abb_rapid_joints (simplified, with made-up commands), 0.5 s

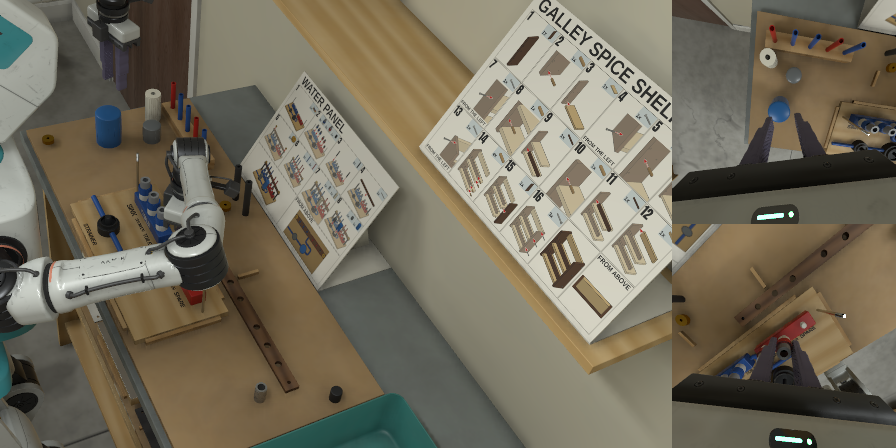R joints 108 23 -104 99 -75 81 -62, 434 -66 114, 0 -1 -100, -70 -71 0, 28. L joints 110 67 -93 91 98 -106 43, 451 413 204, 0 0 -100, 30 -95 0, 40. Torso joints 366. Base. Camera -77 -1211 1452, 44 57 -69, 87 -48 15
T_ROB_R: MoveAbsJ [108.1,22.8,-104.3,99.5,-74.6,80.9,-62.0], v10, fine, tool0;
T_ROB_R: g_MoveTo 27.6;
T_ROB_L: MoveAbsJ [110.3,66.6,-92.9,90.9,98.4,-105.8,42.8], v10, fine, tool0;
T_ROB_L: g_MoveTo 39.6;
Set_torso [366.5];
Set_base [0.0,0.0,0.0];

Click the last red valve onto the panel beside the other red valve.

T_ROB_R: MoveAbsJ [107.4,22.9,-104.7,99.7,-75.3,80.4,-61.9], v10, fine, tool0;
T_ROB_R: g_MoveTo 0.3;
Set_base [-0.1,0.0,0.0];
